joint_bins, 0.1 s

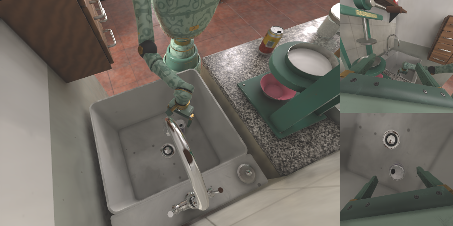R joints 45 16 -28 62 50 -104 -77, 582 -282 177, 13 -16 -98, -81 -59 -1, 107. L joints 81 75 -50 118 143 -40 152, 487 196 710, 46 -88 -11, -88 -45 -10, 110. Torso joints 303. Camera 905 -428 934, -44 14 -89, 38 93 -5

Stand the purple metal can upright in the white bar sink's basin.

125 129 130 148 129 108 141 254 128 128 128 128 128 128 128 255 128
